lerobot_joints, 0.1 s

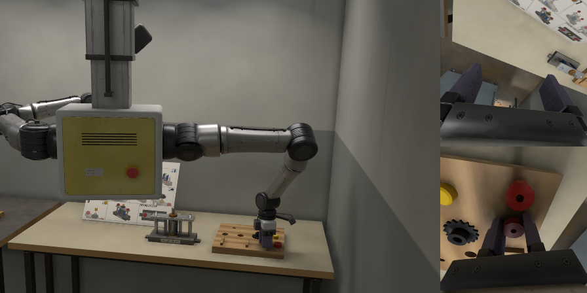R joints 40 96 -96 111 68 -37 -67, 214 -553 44, 0 0 -100, -100 -5 0, 31. L joints 92 38 -80 108 95 -100 71, 489 150 384, 0 0 -100, 0 -100 0, 94. Torso joints 482. Base. Camera -1367 -161 760, 97 -12 -20, -12 -99 3
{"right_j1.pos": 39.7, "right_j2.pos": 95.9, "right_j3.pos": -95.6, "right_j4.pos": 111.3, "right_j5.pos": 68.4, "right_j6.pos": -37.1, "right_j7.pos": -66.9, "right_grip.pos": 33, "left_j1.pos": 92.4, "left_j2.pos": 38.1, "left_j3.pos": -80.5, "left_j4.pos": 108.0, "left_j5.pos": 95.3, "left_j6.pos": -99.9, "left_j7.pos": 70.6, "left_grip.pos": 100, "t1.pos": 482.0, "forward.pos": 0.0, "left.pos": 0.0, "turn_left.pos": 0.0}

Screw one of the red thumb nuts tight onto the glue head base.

{"right_j1.pos": 40.0, "right_j2.pos": 96.5, "right_j3.pos": -94.8, "right_j4.pos": 113.0, "right_j5.pos": 67.9, "right_j6.pos": -38.5, "right_j7.pos": -67.3, "right_grip.pos": 0, "left_j1.pos": 92.4, "left_j2.pos": 38.1, "left_j3.pos": -80.5, "left_j4.pos": 108.0, "left_j5.pos": 95.3, "left_j6.pos": -99.8, "left_j7.pos": 70.6, "left_grip.pos": 100, "t1.pos": 482.1, "forward.pos": 0.1, "left.pos": 0.2, "turn_left.pos": 0.0}
